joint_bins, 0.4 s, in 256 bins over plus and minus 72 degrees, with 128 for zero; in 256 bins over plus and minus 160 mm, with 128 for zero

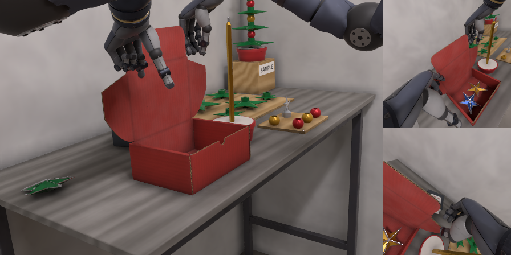R joints 50 12 -21 80 18 -87 13, 686 -169 1042, 0 0 -100, 100 10 0, 18, tips 15 30 125, 21 64 126, 4 63 126, -12 64 122, -28 66 109. L joints 67 42 -73 103 58 -54 52, 572 74 1023, -6 -32 -94, -96 29 -3, 72, tips 15 12 123, 15 -106 123, 6 -43 74, -10 -40 66, -21 -39 60. Torso joints 776. Base. Camera -12 593 1148, 66 -69 -28, -73 -68 -6

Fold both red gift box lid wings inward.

128 128 128 128 128 128 128 48 128 128 128 128 128 128 128 128 128 128 128 128 128 128 128 128 131 133 120 125 130 151 189 128 128 128 128 128 128 128 128 128 128 128 128 128 128 128 127 128 128 128
